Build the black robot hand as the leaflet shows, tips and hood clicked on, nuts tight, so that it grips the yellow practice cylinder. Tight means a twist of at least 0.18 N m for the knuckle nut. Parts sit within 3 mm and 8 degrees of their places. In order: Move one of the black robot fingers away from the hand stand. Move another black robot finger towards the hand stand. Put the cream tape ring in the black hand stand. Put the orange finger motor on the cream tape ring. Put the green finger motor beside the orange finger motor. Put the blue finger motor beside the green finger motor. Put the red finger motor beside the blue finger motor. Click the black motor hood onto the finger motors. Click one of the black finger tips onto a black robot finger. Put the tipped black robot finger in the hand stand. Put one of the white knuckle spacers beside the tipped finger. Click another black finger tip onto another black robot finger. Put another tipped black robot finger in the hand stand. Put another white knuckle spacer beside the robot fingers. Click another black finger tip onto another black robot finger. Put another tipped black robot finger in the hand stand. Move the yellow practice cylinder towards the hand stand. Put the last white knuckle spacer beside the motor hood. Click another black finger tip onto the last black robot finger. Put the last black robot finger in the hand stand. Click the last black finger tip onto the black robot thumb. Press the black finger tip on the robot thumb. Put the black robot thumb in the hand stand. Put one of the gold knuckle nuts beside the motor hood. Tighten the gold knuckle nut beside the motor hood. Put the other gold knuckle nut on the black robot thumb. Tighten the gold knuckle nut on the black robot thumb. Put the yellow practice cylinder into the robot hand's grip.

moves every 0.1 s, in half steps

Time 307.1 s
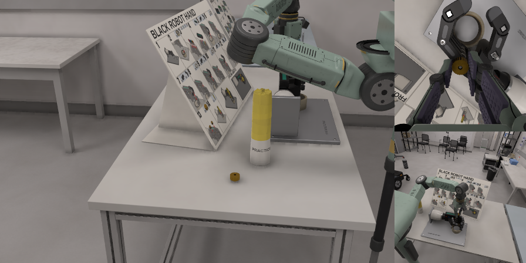C525 R571608614500600500545500411024e530568536

R500500500500546500500
R500500500500548500500e499504502
R500500500500546500500e505482491
R500500500500546500500
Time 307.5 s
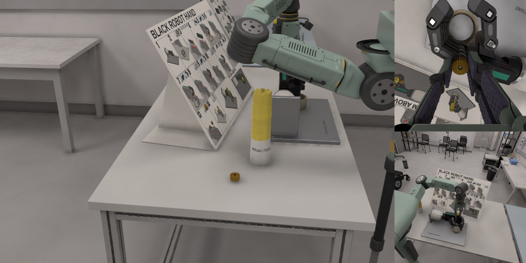C525 R571608614500600500512500401024e531568536

R500500500500546500500
R500500500500546500500
R500500500500546500500e501496498
R500500500500546500500e505480491
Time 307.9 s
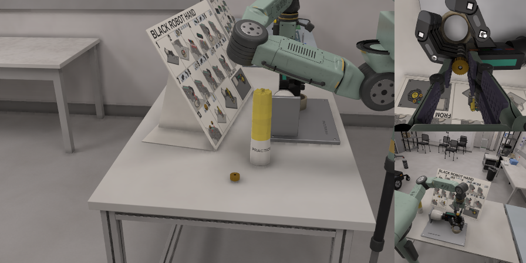C525 R571608614500600500477500403024e530569537

R500500500500544500500
R500498500500546500500
R500498500500548500500e500500500
R500498500500546500500e504484493
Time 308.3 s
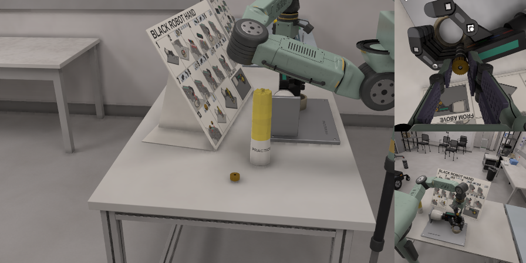C525 R571608614500600500445500416024e530569536

R500498500500546500500
R500498500500546500500
R500498500500546500500e497512505
R500498500500546500500e503488495
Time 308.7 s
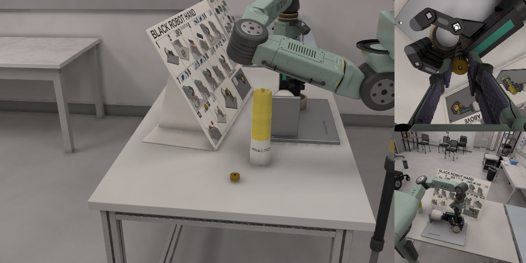C525 R571608614500600500420500440024e530570537

R500498500500546500500e504484493
R500498500500546500500
R500498500500542500500
R500498500500528500500
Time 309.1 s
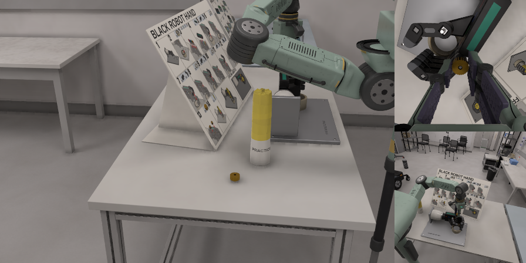C525 R571608614500600500406500466024e530570537

hold
hold
hold
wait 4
R500496500500518500500e503492499
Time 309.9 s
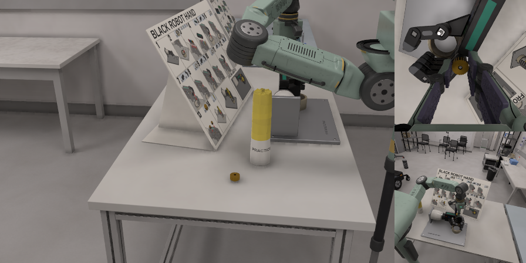C525 R571608614500600500403500474024e530570537

R500496500500536500500e506480494
R500496500500542500500
R500496500500544500500
R500496500500544500500e499510506
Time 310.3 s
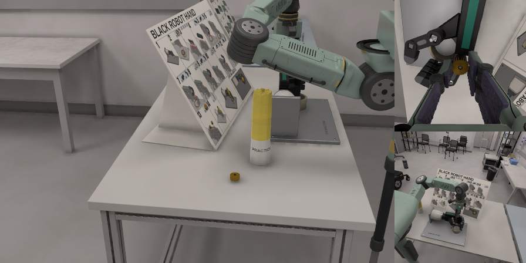C525 R571608614500600500400500503024e530570537

R500496500500544500500
R500496500500544500500
R500496500500540500500
R500496500500524500500
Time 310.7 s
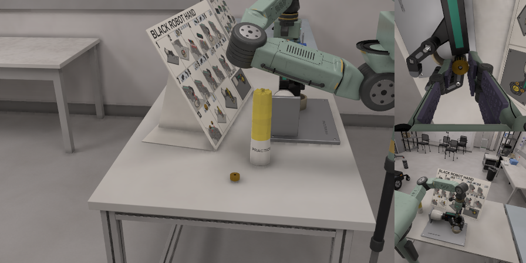C525 R571608614500600500406500534024e529573538

hold
R500496500500502500500
hold
hold
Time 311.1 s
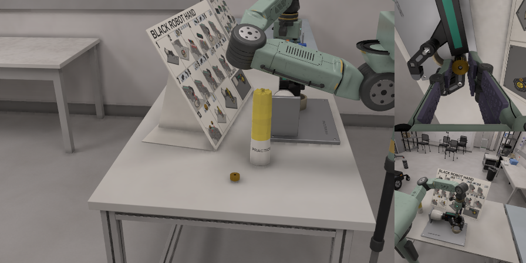C525 R571608614500600500408500538024e529573538

R500496500500500500514
R500496500500500500506
R500498500
hold
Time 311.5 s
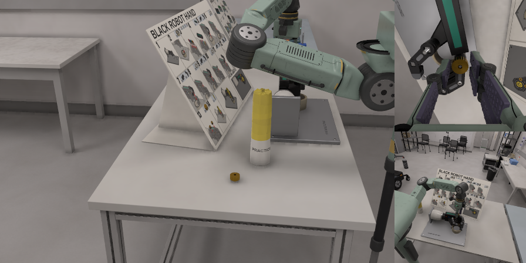C525 R571607614500600500408500538030e529573538

R500502500500492500500
R500500500500456500500
R500500500500418500500
R500500500500400500500
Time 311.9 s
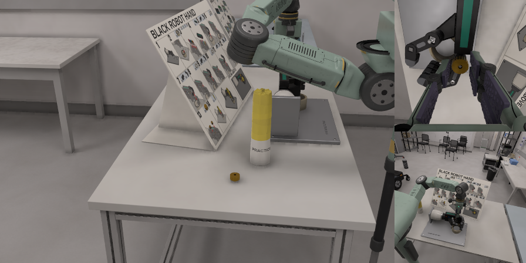C525 R571608614500600500400500507030e530570537

R500500500500398500500
R500500500500398500500e516450479
R500500500500396500500e511468485
R498500499500394500500e504486493
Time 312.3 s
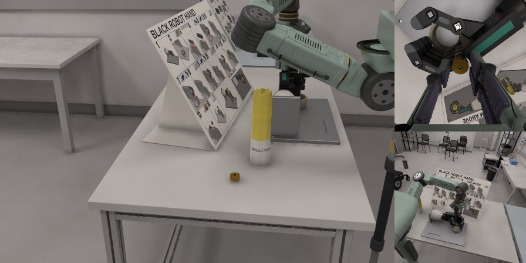C525 R571608614500600500431500428030e533561534

R500500500500396500500e499498497
R500500500500394500500e502494497
R500500500500394500500e498504499
R500498500500396500500e498504499
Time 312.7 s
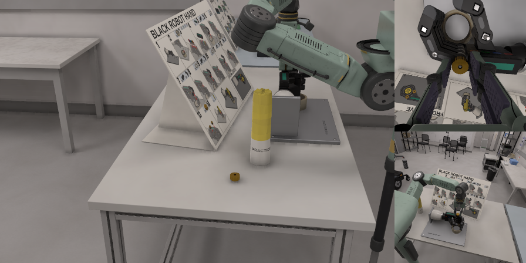C525 R571608614500600500493500400030e533560533

R500500500500396500500e497504501
R500500500500398500500e501496498
R500500500500402500470e500502500
R500500500500440500500
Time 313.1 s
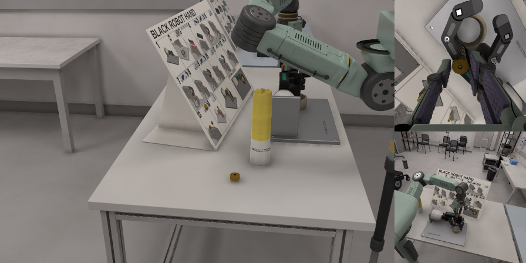C525 R571608614500600500568500427027e533560533

R500500500500478500500
hold
hold
hold
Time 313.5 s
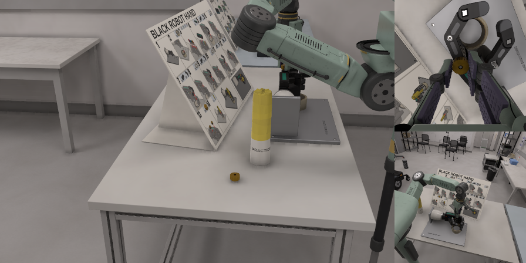C525 R571608614500600500571500429024e533560533

R500498500500504500500
R500498500500520500500
R500498500500538500500
R501498498500546500500
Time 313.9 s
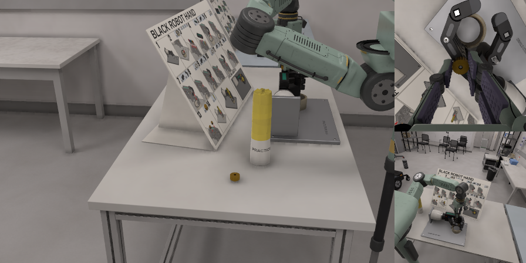C525 R571608614500600500557500418024e533562534

R501498498500546500500
R501498498500548500500
R500498500500548500500
R500500500500548500500
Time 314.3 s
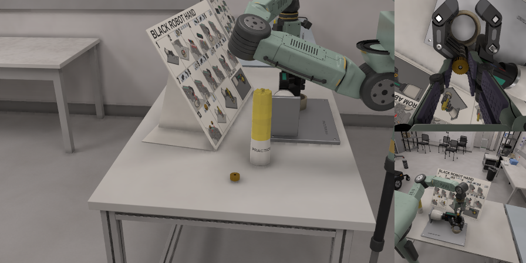C525 R571608614500600500525500403024e531566535

R498500499500546500500
R500500500500546500500
R500500500500546500500e503492499
R500500500500548500500
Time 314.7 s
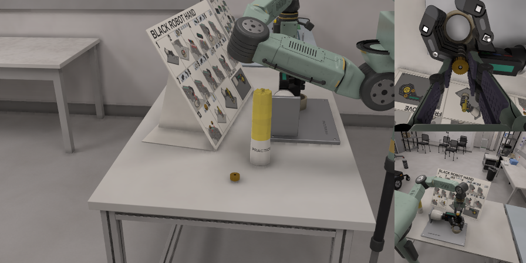C525 R571608614500600500496500400025e531568536

R498500499500548500500
R500500500500548500500e499504502
R501500498500546500500e506482494
R500500500499546502500
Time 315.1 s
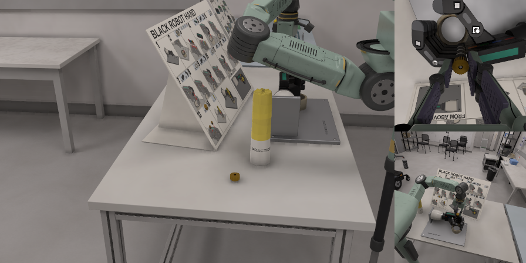C525 R571608614500600500461500408024e531568536

R498500499499546502500
R498500499500546500500
R500500500500546500500e501496498
R500500500500548500500e504482493
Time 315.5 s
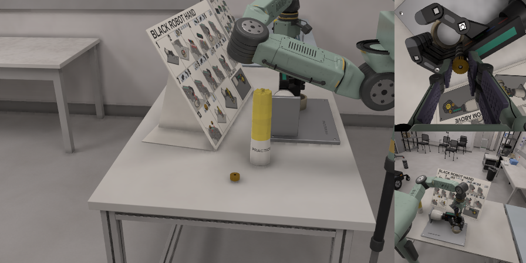C525 R571608614500600500429500430024e530569537

R500500500500546500500
R498500499500546500500
R498500499500548500500e497514505
R498500499500548500500e504490498
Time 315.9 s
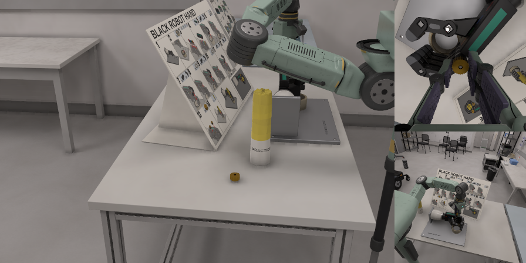C525 R571608614500600500409500459024e530570537

R500500500500542500500e506482494
R500500500499526502500
hold
R500500500500504500500
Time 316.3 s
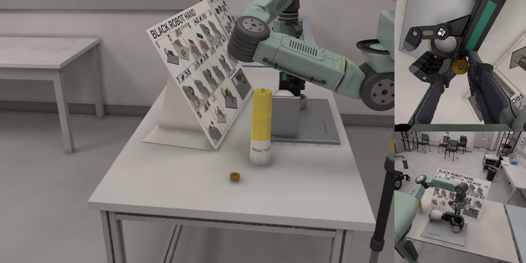C525 R571608614500600500404500473024e531568536

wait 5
R499502502
hold
hold
R500502500500518500500
R500502500500536500500
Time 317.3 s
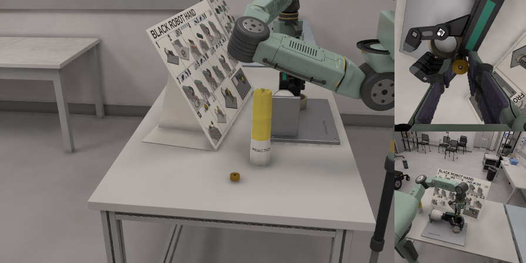C525 R571608614500600500402500478024e530569536

R500502500500544500500
R500502500500546500500
R498502499500546500500
R498500499500544500500e501498498
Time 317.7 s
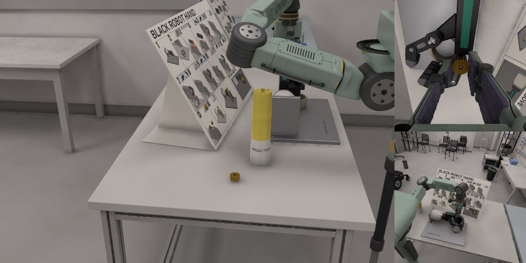C525 R572608614500600500401500512024e529573538

R499500502500544500500e505478491
R499500502500542500500
R500500500500524500500
R500500500500510500500
